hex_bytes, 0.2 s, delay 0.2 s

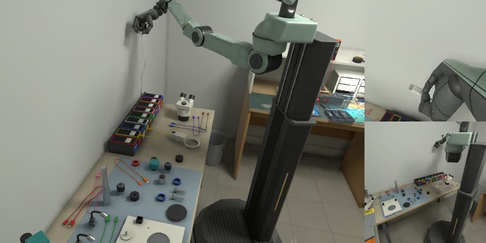R -214 401 1610, -10 81 -58, -98 0 18, 0, tips 22 46 129, 25 63 131, 8 54 76, -13 52 68. Base. Camera 1745, 3 52 86, 100 -6 0

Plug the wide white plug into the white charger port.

7F97FF7FB800800800FFF7FD7F08097FC819813800800800800800800800800800
